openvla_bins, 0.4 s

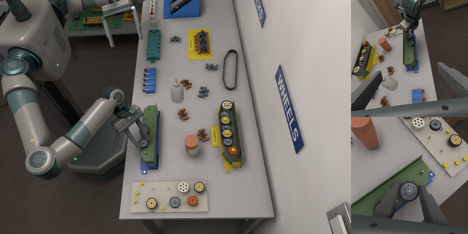R -146 112 1157, 38 75 55, -71 61 -35, 45. L -223 -346 1178, 23 96 15, -96 20 20, 128. Base. Camera 1122, -6 -54 -84

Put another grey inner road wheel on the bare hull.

129 129 130 128 128 128 120 128 128 128 128 128 128 255 128 128 128
